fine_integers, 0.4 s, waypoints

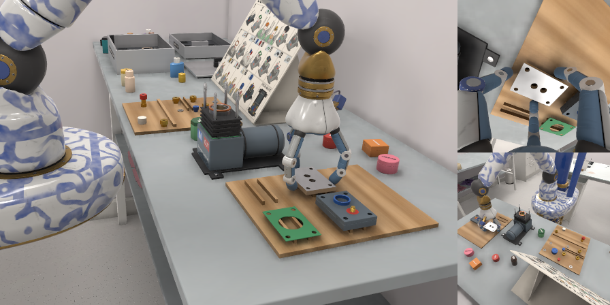R 543 -124 27, 1 0 -100, 4 -100 0, 77, tips 0 -47 146, 40 23 147, -40 24 146. Base. Camera 167 -825 406, 28 87 -40, 96 -29 3
54301,-12429,2737,31407,669,166,7744,0,-4697,14647,4018,2319,14677,-4040,2362,14634,0,0,0

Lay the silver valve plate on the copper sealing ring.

54273,-12448,2751,31402,696,-8,4878,0,-3228,14653,2757,1628,14683,-2873,1633,14639,-5,-14,-5
